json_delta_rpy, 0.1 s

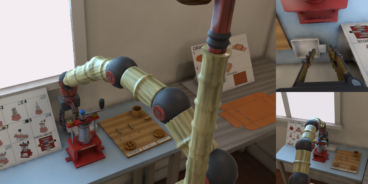R 857 -6 67, 16 -4 -99, 22 98 0, 50. Camera -304 641 1118, 61 -57 -55, -67 -74 3

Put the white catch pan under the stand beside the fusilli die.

{"arm": {"position": {"x": 0.3, "y": 0.2, "z": -1.5}}}
